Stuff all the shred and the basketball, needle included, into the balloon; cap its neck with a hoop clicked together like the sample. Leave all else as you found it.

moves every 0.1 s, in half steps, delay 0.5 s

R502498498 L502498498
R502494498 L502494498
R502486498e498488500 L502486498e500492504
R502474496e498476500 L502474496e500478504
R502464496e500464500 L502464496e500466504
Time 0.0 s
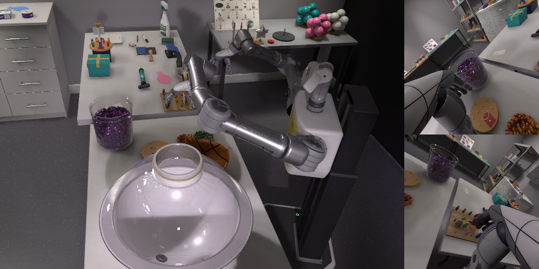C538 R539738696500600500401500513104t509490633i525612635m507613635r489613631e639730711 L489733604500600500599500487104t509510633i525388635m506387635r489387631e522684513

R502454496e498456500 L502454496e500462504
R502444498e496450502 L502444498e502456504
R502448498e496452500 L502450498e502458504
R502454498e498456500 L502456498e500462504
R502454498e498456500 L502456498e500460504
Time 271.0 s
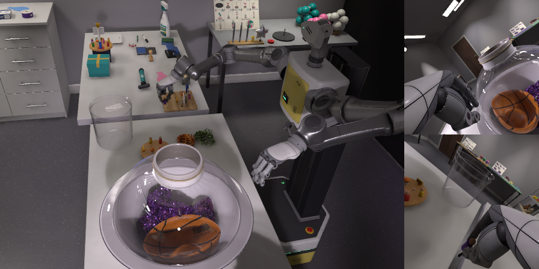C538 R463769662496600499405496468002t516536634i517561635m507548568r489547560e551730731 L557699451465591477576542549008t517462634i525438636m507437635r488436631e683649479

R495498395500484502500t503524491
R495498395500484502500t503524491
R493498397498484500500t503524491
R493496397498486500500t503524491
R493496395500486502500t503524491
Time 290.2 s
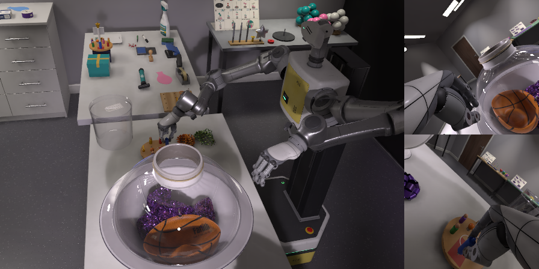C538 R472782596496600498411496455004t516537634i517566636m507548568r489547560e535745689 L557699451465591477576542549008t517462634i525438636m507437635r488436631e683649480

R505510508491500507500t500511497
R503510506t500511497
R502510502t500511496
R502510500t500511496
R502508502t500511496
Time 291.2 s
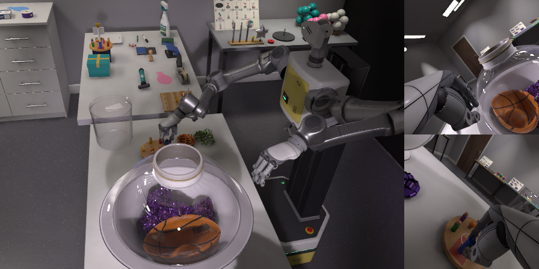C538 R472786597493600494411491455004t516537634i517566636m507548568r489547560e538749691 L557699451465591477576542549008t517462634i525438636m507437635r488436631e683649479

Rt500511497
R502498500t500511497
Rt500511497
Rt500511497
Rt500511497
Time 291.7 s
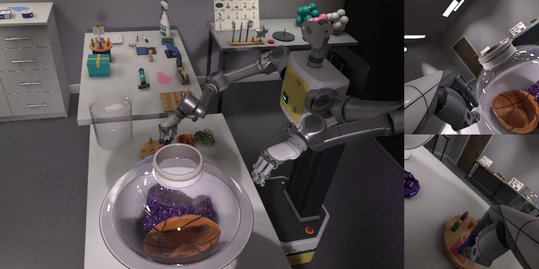C538 R472786597493600494411491455004t516537634i517566636m507548568r489547560e538749691 L557699451465591477576542549008t517462634i525438636m507437635r488436631e683649480

Rt500511496
R502500502t501513496i502487495
R502506502t501516495i502484494e498498500
R502514502t501516495
R502516502t501517495
R502522502t501520493i503481493
R502526502t502524491i504478491
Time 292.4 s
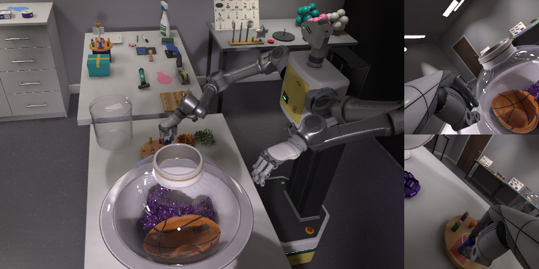C538 R472786597493600494411491455004t516537634i517566635m507548568r489547560e538749691 L557699451465591477576542549008t517462634i525438636m507437635r488436631e683649480

R502528502t502527489i505474489
Rt503530487i505472487
Rt504533485i506469485
R502526502t504534484i506467484
Rt504534484i506467484
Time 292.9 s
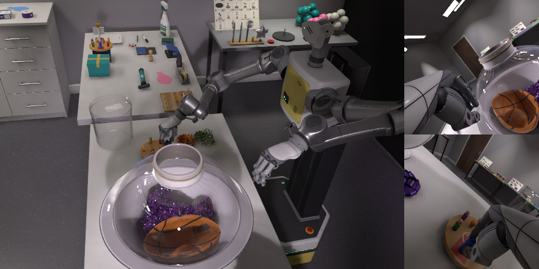C538 R472788597492599493411490455003t516538634i517565635m507548568r489547560e538750691 L558699451465591477576542549008t517462634i525438636m507437635r488436631e683649479

Rt504534484
R502516500t504534484
R502504500t504534484
R502496500t504534484
R504492502t504534484
R504490502t504534484
Rt503530487i505471487
Rt502522492i504479492m500501499r500500499
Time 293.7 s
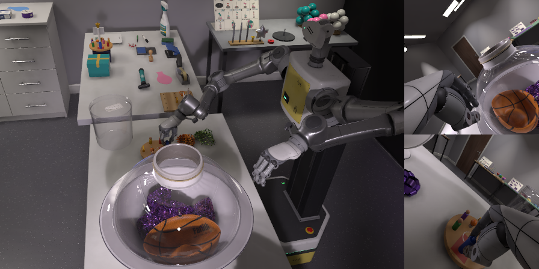C538 R472788597492599494411490455002t517538634i517565635m507548568r489547560e538750691 L557699451465591477576542549008t517462634i525438636m507437635r488436631e682649479

Rt501515495i502485495
Rt501515495
Rt502516495
Rt502516495r500500501
Rt501512496i502488496
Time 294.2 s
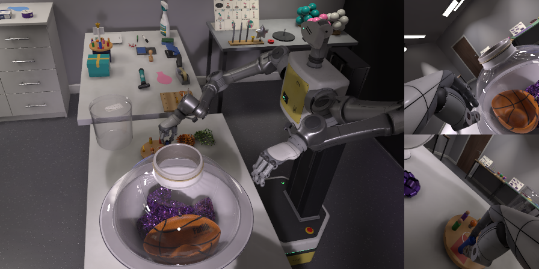C538 R472786597493600494411491455002t517538634i518566635m507548568r489547560e538749691 L557699451465591477576542549008t517462634i525438636m507437635r488436631e683649480

R502502502t501504499i501496499r499500500
R502504502t500499500i500501500r500500499
R502504502
hold
Rt500499500i500501500
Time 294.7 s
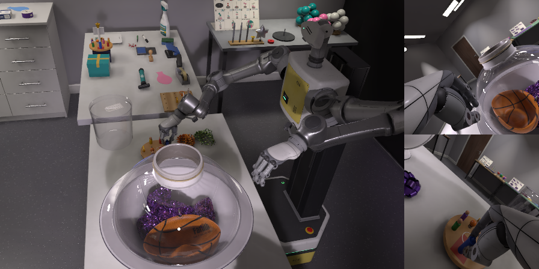C538 R472786597493600494411491455004t516538634i517566635m507549567r489547560e538749691 L557699451465591477576542549008t517462634i525438636m507437635r488436631e683649480

Rt500497500i500503500
Rt499492500i500507500m500500502r500498504
Rt499492500m500498507r500498505
Rm500497509r500499507
Ri500501500m500498508r500499506
R502490502t500502500i499498500m500500507r500498507
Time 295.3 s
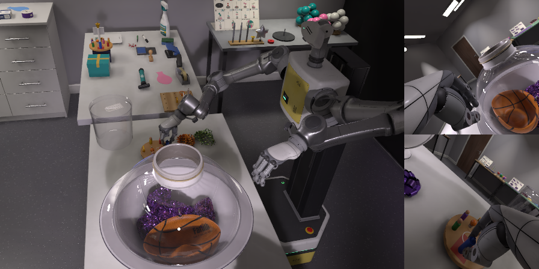C538 R472787597493600494411491455008t516535634i517569635m507549567r489547559e538749691 L557699451465591477576542549008t517462634i525438636m507437635r488436631e683649480

R502454504500502500500t501505499i500498499
R503416512500504500500t501511498i501492498m500501501r500500501e479460510
R509410539500512500500t500501500i500499500m500500501r500500501e485458529
R512428569500520498500t500504499i500495499m499500500r500501500
R516460594500526498500t500509497i501490497m500500497r500500497
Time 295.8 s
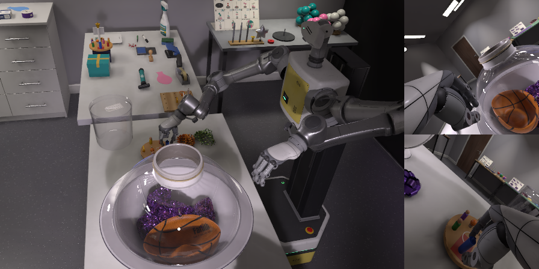C538 R472787597493600494411491455017t515527634i517574635m507546577r489544568e538749691 L557699451465591477576542549008t517462634i525438636m507437635r488436631e683649480

R519484606500530498500t499497501i499502501m500500501r500500501
R521496610502532498500i499505502
R521496610502532498500e534496567
R521498608502532496500e534492567
R521498610502532496500
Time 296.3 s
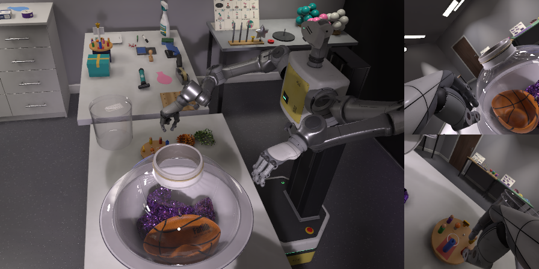C538 R474769609492600494406491467005t516536633i517567634m507547579r489544570e537742700 L557699451465591477576542549008t517462634i525438636m507437635r488436631e683649480

R521498610502532498500
R521496610502532498500
R520498612502532498500
R520498612502532498500e547480560
R521498610500532498500e547476558
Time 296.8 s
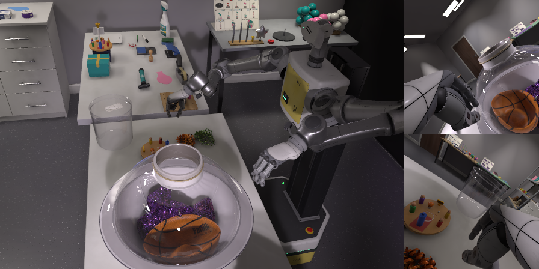C538 R480768637493600497400492495013t515530635i516572636m507547580r489543571e547742718 L557699451465591477576542549008t517462634i525438636m507437635r488436631e683649480

R521496610500532496500e548476554
R521498610502532496500e548476550
R521496610502532498500e548474546
R521496610502532498500e548472544
R521496608502532498500e549468542
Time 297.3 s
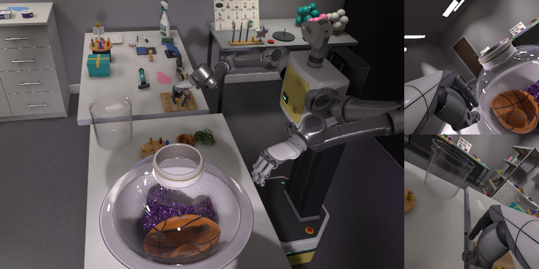C538 R485768665493600499403493523013t515530635i516572636m507547580r489543571e560738734 L557699451465591477576542549008t517462634i525438636m507437635r488436631e683649479

R521496608502532498500
R521496608502532498500
R521498608502532498500
R519500604502532498500
R515518582502526498500
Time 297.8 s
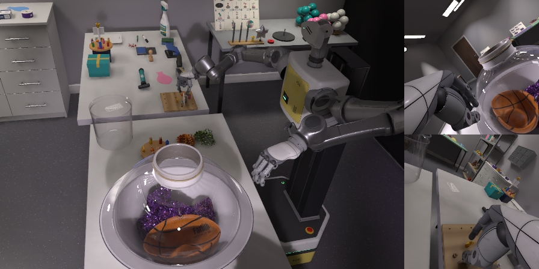C538 R490767694495600501413495550013t515530635i516572636m507547580r489543571e574731747 L557699451465591477576542549008t517462634i525438636m507437635r488436631e683649479

R511536557502518498500
R508540529e512510501
R503528510e504510498
R502514500e500506498
hold
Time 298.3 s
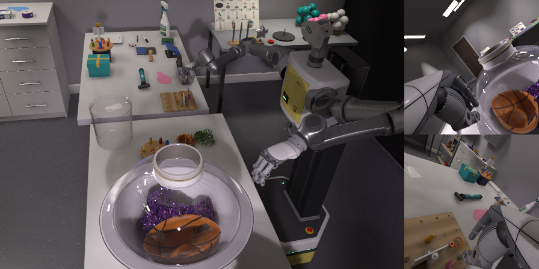C538 R495768720497600502430496571013t515530635i516572636m507547580r489543571e586724755 L557699451465591477576542549008t517462634i525438636m507437635r488436631e683649479

hold
hold
R502520500
R502540500
R502546500
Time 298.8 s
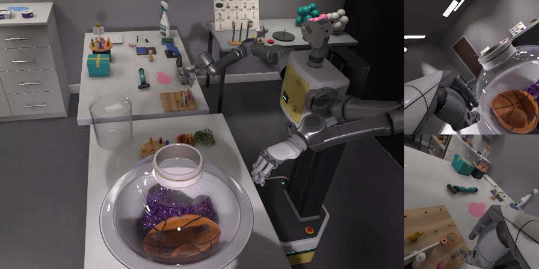C538 R496774724498600503432496574013t515530635i516572636m507547580r489543571e588726755 L557699451465591477576542549008t517462634i525438636m507437635r488436631e682649479

R500540500
R502528500
R502516500
R502506500
hold
hold
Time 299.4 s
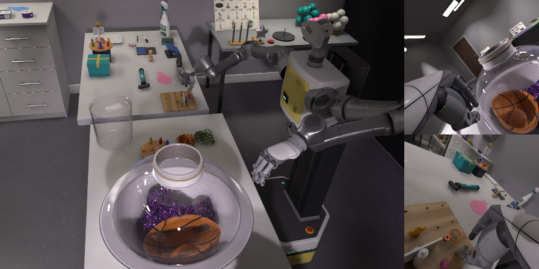C538 R495782724498600503432496574013t515530635i516572636m507547580r489543571e588731754 L557699451465591477576542549008t517462634i525438636m507437635r488436631e682649479

Rt501503500i500498500
Rt501507500i500494500
hold
Rt501506500i501494500
Rt501505500i501494500
Rt501505500i501494500
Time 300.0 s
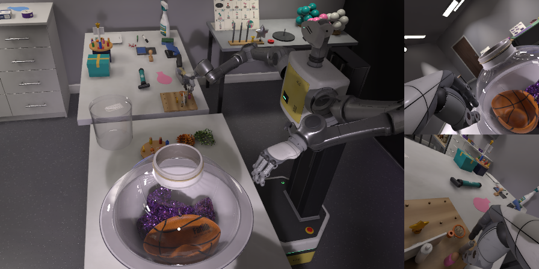C538 R496785724498600503432496574013t515530635i516572636m507547580r489543571e589733753 L557699451465591477576542549008t517462634i525438636m507437635r488436631e682649479

Rt500504498i500495498
Rt501514495i502487495m500500497r500500498
Rt503523490i504478490r500500497
Rt503526489i505476489m500500496r500500497
Rt502525490m500500497r500500497
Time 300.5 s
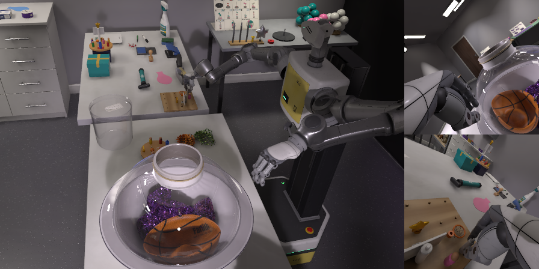C538 R496785724498600503432496574001t516538635i517564636m507547580r489543571e589733753 L557699451465591477576542549008t517462634i525438636m507437635r488436631e682649479

Rt502524490m500500497r500500497
Rt501517494i503483494m500500497r500500497
Rt501511497i502490497m500500497r500500497
Rt501511497m500500497r500501497
R502496500t501511496m500500497r500501497
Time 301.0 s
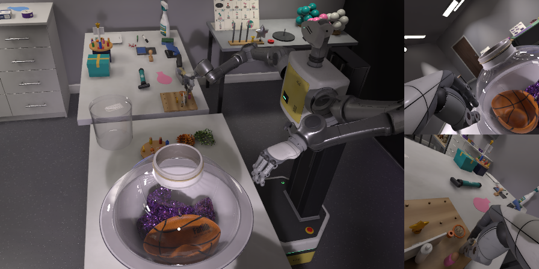C538 R496785724498600503432496574000t517540634i517562635m507547577r489544568e589733753 L557699451465591477576542549008t517462634i525438636m507437635r488436631e682649479

R502484500t501511496m500500497r500501497
R500464500t501511496m500500497
R500432496t501511496m500501497r500501498e491462511
R499408488500496500500t501511496e483450511
R496416457500488500500t501513496i502488496r500502499e472464502
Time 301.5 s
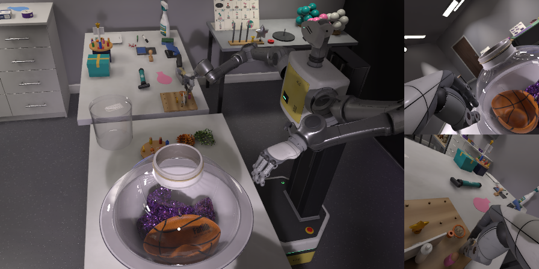C538 R496785724498600503432496574000t517539634i517563635m507547572r489544564e589733753 L557699451465591477576542549008t517462634i525438636m507437635r488436631e682649479

R488440425500478500500t501515495i502485494
R484468404500472500500t502518494i503483493
R483486396500470500500t501515495i502485494
R483496394500468500500t502518494i503484494
R483496394498468500500t502520493i503481493
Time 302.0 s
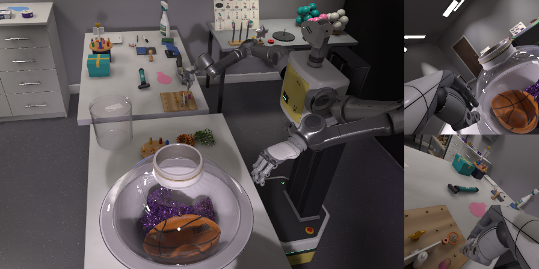C538 R495770722497600503431496572000t517539634i517563635m507548568r489546560e586724755 L557699451465591477576542549008t517462634i525438636m507437635r488436631e683649479

R483496394498468500500t502523491i503479491e443522457
R483494394498468500500t502524490i503476489
R481494394498468500500t503524490
R481496394498468500500t502524490
R483496394498468500500t503524490
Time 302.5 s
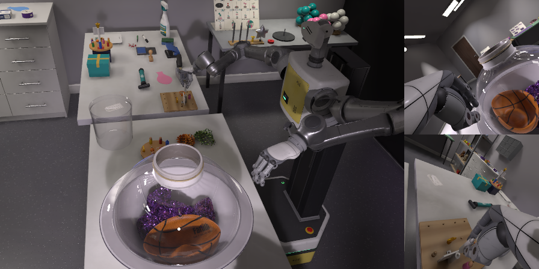C538 R490765696496600503415495552000t517539634i518562635m507548568r489547560e571730746 L557699451465591477576542549008t517462634i525438636m507437635r488436631e683649479

R483496394498468500500t503524490
R483496394498468502500t503524490e449510441
R483496394498468502500t503524490
R483496396498470500500t503524490
R483496394498470500500t503524490
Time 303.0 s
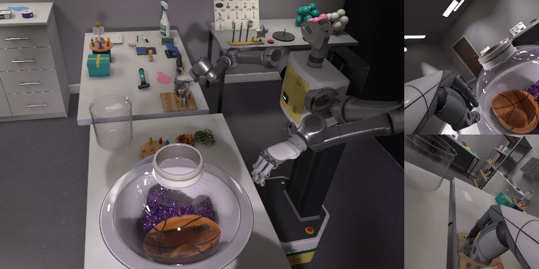C538 R485764668496600502403496525000t517540634i520562635m507548568r489547560e556736733 L557699451465591477576542549008t517462634i525438636m507437635r488436631e683649479

R483496394498468500500
R483496396498468502500
R483496396498468502500e462494432
R481496396498468502500e464490431
R481496396498470500500e466490429
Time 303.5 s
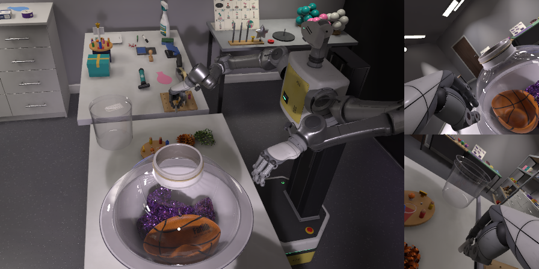C538 R480763639497600501400497497000t517540634i521562635m507548568r489547560e543738716 L557699451465591477576542549008t517462634i525438636m507437635r488436631e683649479

R483500400498470500500
R486520425498476502500
R492538453496486502500
R498540480496494500500
R500530498
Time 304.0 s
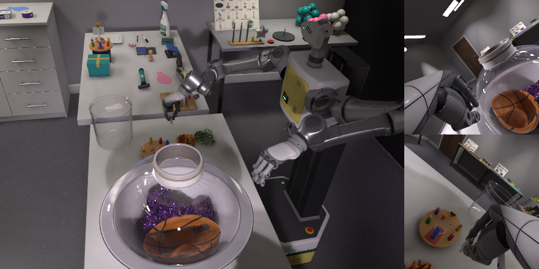C538 R474762611496600500405497468000t517540634i521562635m507548568r489547560e533736697 L557699451465591477576542549008t517462634i525438636m507437635r488436631e683649479

R500516504t505521492i500479491
R502504504498500502500t505513496i499486495m500501499
R502498502t505511497i500490497
Rt505511497
R500500504t505511496
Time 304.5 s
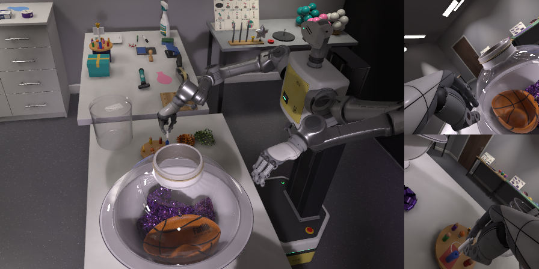C538 R472769596497600499411497454000t517540634i521562635m507548568r489547560e531739688 L557699451465591477576542549008t517462634i525438636m507437635r488436631e683649480

R499506508494500501500t505511496
R501510510490500501500t505511497
R501512510492500501500t505512496i502487495
R501510506t505510497i502489496
R502512502t505510497
